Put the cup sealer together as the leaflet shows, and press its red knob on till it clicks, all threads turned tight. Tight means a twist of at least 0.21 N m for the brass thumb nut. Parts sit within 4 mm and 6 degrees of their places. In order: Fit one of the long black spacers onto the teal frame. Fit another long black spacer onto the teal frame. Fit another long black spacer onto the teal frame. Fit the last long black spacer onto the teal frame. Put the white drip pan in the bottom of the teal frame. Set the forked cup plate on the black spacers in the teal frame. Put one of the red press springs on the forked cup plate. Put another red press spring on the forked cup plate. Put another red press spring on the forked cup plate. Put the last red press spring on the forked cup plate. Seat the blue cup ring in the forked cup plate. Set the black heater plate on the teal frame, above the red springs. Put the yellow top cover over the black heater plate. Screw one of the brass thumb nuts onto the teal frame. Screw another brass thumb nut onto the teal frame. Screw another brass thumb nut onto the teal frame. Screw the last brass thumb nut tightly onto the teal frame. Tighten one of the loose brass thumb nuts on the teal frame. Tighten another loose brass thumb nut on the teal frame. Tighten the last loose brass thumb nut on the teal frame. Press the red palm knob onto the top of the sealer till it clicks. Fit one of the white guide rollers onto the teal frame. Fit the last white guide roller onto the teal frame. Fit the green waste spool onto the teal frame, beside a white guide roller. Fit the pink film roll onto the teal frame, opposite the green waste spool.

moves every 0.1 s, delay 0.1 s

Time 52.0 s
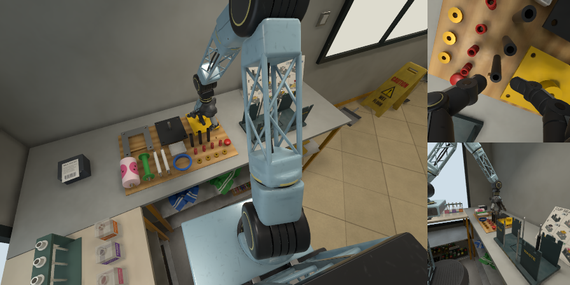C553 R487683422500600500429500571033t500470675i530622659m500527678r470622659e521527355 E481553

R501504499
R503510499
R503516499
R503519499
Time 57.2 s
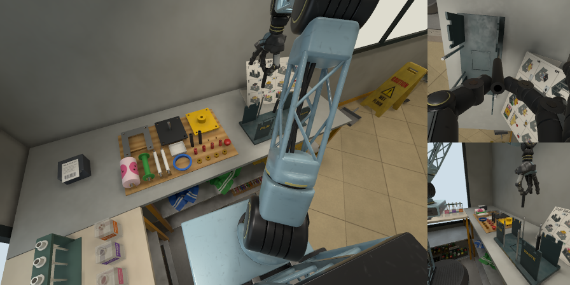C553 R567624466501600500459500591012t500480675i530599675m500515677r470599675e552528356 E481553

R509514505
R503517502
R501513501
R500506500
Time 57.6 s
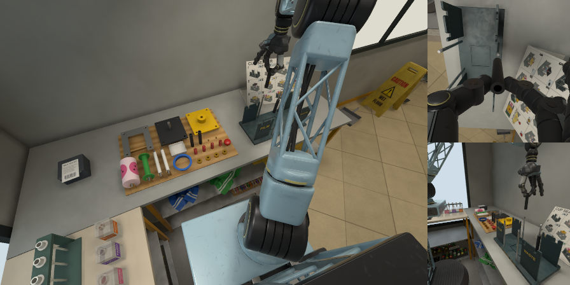C553 R570629468501600500460500592012t500480675i530599675m500515677r470599675e553531358 E481553

hold
hold
hold
R500503499501501500500
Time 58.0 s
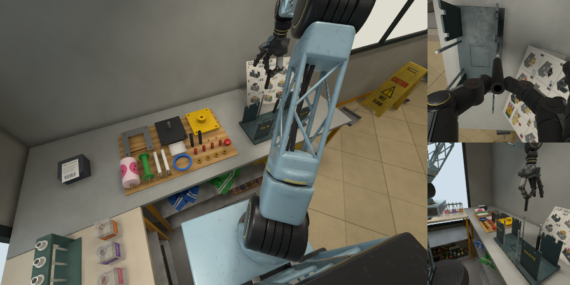C553 R570630468501600500460500592012t500480675i530599675m500515677r470599675e553531359 E481553

R499509498
R499515497502500500500
R499518497
R499514498
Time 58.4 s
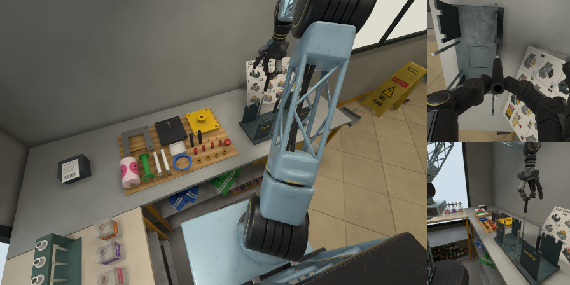C553 R570636468501600502460498592012t500480675i530599675m500515677r470599675e553530358 E481553

R500510499501500501500
hold
hold
hold
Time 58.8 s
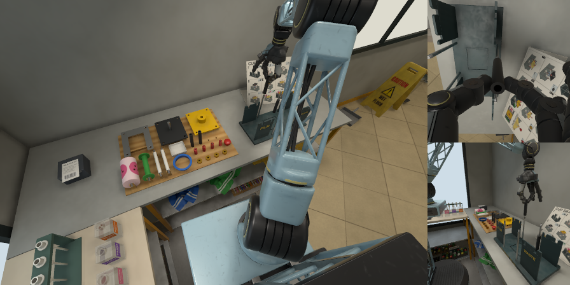C553 R570638468500600503460497592012t500480675i530599675m500515677r470599675e554530358 E481553

R499500500
hold
R499502500
R499503500
R499504500
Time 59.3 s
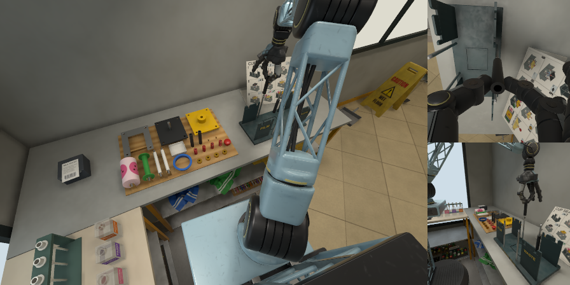C553 R570639468500600503460497592012t500480675i530599675m500515677r470599675e554531358 E481553

R500503499
R500503499
R500503500
R500503500
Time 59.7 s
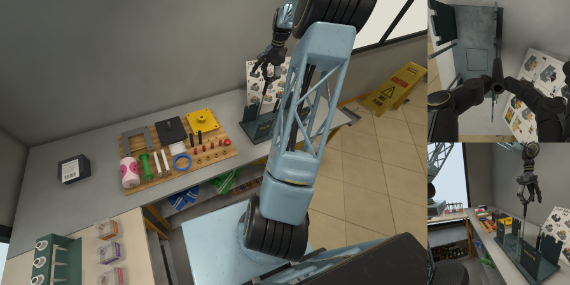C553 R570640467500600503460497592012t500480675i530599675m500515677r470599675e554531359 E481553

R500503500
R500503500
R500503500
R500504500
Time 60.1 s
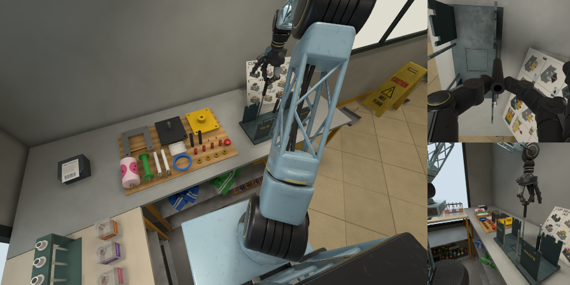C553 R570642467500600503460497592012t500480675i530599675m500515677r470599675e554531359 E481553

R500505500
R500506500
R500506500
R500504499
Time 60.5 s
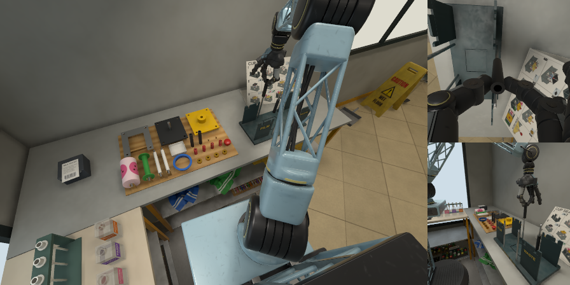C553 R570644468500600503460497592012t500480675i530599675m500515677r470599675e554532360 E481553

R500503499
R500500500
hold
R500500500
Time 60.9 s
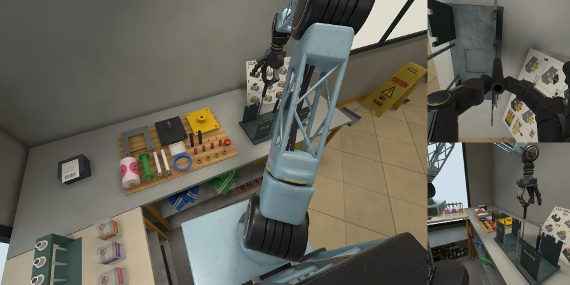C553 R570644468500600503460497592012t500480675i530599675m500515677r470599675e554532360 E481553

hold
hold
hold
R501500500499500501500
R506501502498500505500
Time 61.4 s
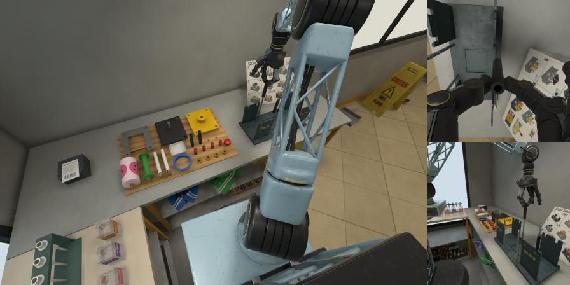C553 R570644468500600503460497592012t500480675i530599675m500515677r470599675e554532360 E481553

R509501504496500508500
R505502507494500504500
R496501508493500496500
R487501505496499490500
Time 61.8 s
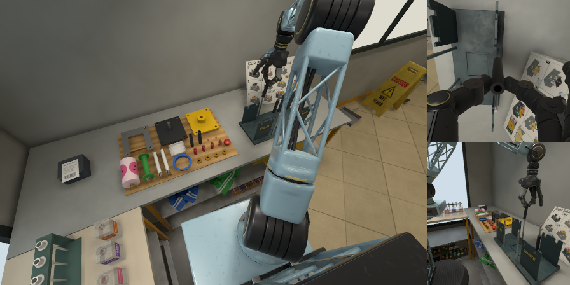C553 R571645470495600495460503592012t500480675i530599675m500515677r470599675e557538365 E481553

R487501499500499489500
R491500494505500490500
R494500491509500493500
R497500489511499498500
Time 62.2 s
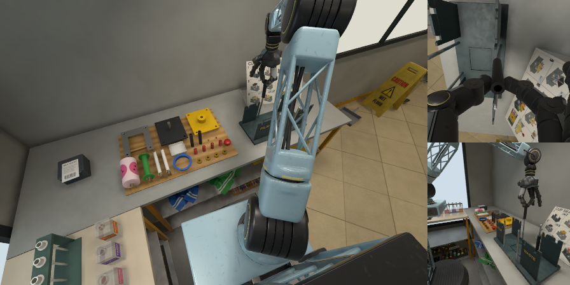C553 R568645468509600500461503592012t500480675i530599675m500515677r470599675e549533362 E481553

R503500488511499502500
R507501491508500507500
R509501494504500510500
R512501500499500511500
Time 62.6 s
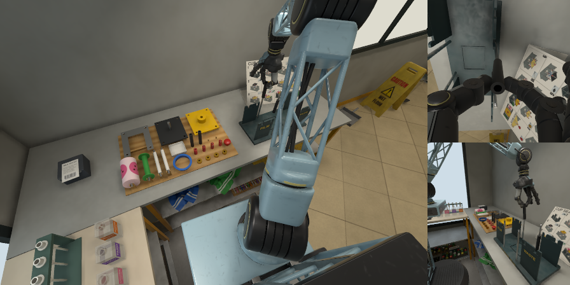C553 R570645465502599512460490591012t500480675i530599675m500515677r470598675e553527354 E481553

R512502505495500510500
R507502510492500507500
R502502510490499503500
R494500505495499496500
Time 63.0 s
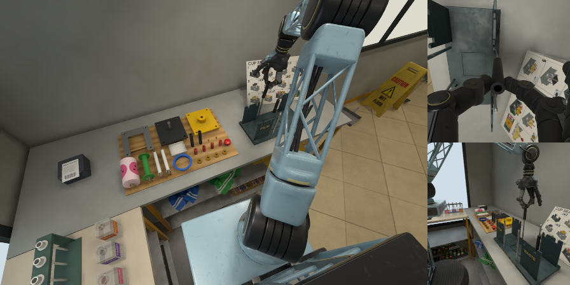C553 R572646468492600502461495592012t500480675i530599675m500515677r470598675e559534361 E481553

R490500499500500491500
R491498496502500492500
hold
hold
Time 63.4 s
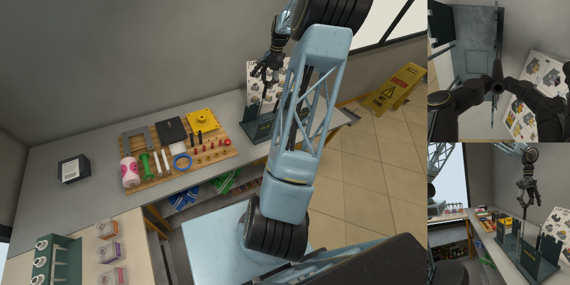C553 R570646467501600502460498592012t500480675i530599675m500515677r470598675e554532361 E481553

hold
R499506500
R500515500
R501530500
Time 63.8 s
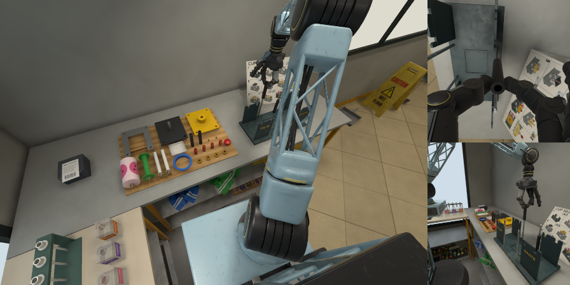C553 R570649468501600502460498592012t500480675i530599675m500515677r470598675e554533362 E481553

R500539500501500500500
R499546500
R499548499
R499549499
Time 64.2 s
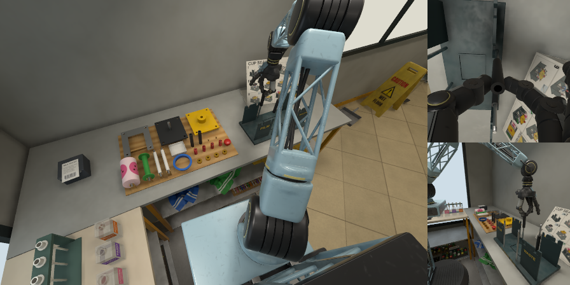C553 R570667468501600503460498592012t500480675i530599675m500515677r470598675e555539367 E481553

R498547499
R498542499
R498535499
R498525499
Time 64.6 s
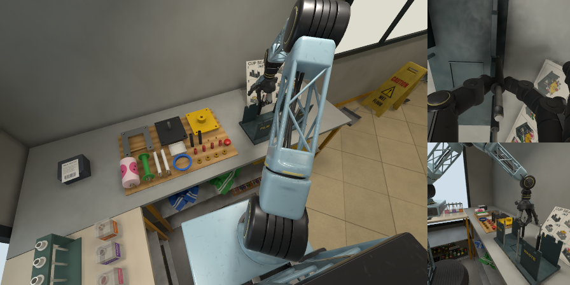C553 R570684468501600503460497592012t500480675i530599675m500515677r470598675e557547374 E481553

R498516499
hold
hold
R498500499500500501500
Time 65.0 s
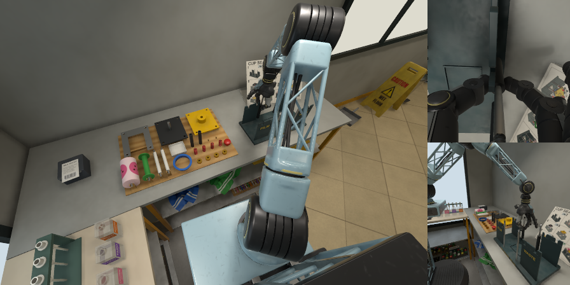C553 R570688468501600503460497592012t500480675i530599675m500515677r470598675e557549375 E481553

hold
hold
R500500500
hold
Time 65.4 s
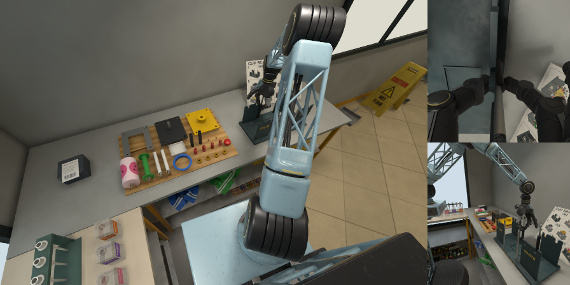C553 R570688468500600503460497592012t500480675i530599675m500515677r470598675e558549375 E481553

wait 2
Rt500515494i500499500m500476489r500499500
R499499499t500506498m500490496
R498499499t500499500i500501500m500500501r500501500
R497499499i500501500m500501500r500501500
Rt500499500
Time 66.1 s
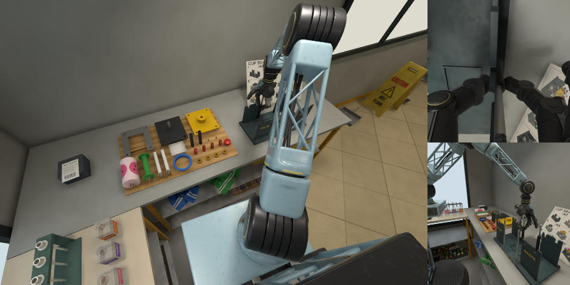C553 R570688468500600503460497592015t500478675i530599675m500517678r470599675e557549375 E481553

Rm500500499
Rt500498500m500501499
Rt500493500i500506497m500507500r500506497
Rt500490500i500514491m500511500r500514491
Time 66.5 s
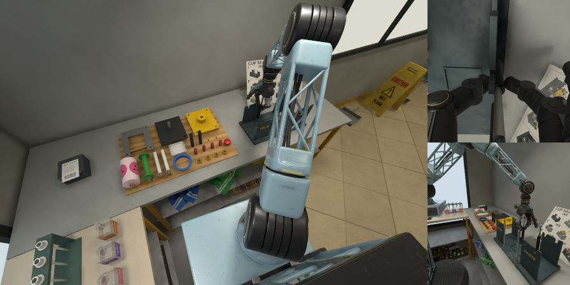C553 R570688468500600503460497592018t500477675i530599675m500518678r470599675e557548375 E481553

Rt500494500i500519488m500508500r500519488
Rt500498500i500517488r500517488
Ri500512490r500512490
Ri500507494r500507494
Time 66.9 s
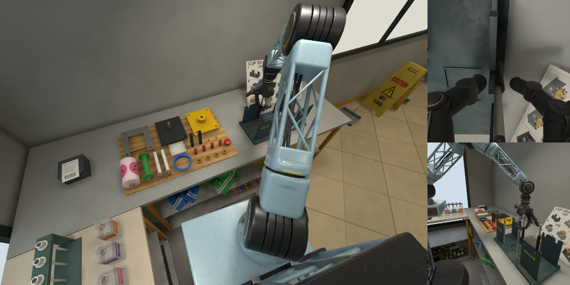C553 R570688468500600503460497592034t500470676i530619662m500527678r470619662e557548375 E481553

Ri500504496r500504496
Ri500503497r500503497
Ri500505496r500505496
Ri500503497
R500494500
R500487500i500505496
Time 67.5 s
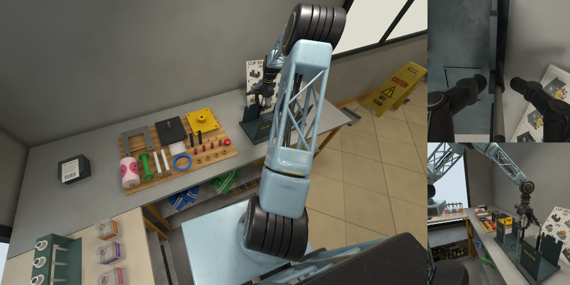C553 R570687467500600503460497592034t500470676i530620661m500527678r470623659e557548375 E481553

R500484500i500503497
R500486500
R500492500i500505496
Ri500503497
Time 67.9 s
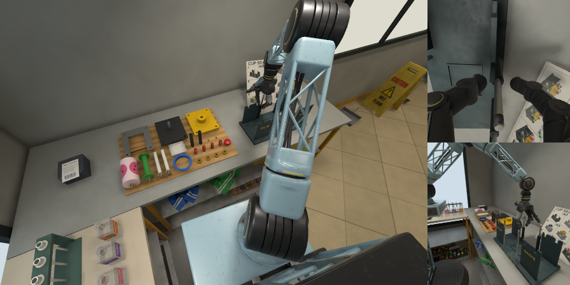C553 R570682468500600503460497592034t500470676i530620661m500527678r470623658e557545373 E481553

hold
Ri500505496
R500499500i500503497
R500494500
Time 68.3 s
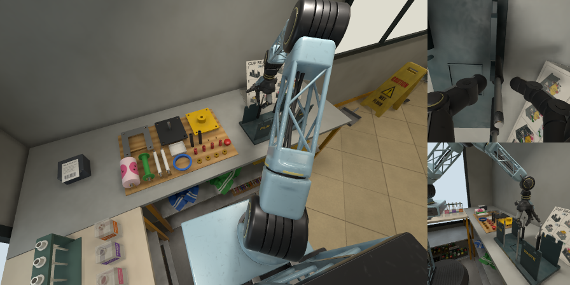C553 R570682468500600503460497592034t500470676i530621660m500527678r470623658e557545373 E481553

R500488500i500505496
R497477498i500505496
R493468496
R482469491500498500500i500503497
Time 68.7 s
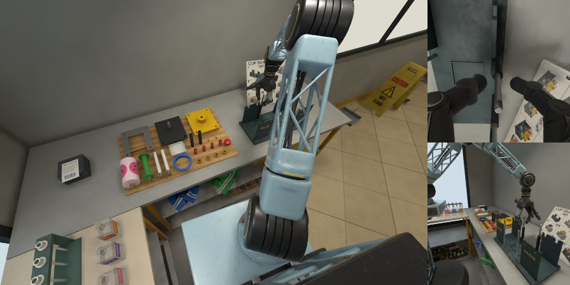C553 R568673467500600503460497592034t500470676i530623658m500527678r470623658e555541369 E481553

R472478485500496500500
R461490479499495499500
R455498476499495499500
R451502474499495500500
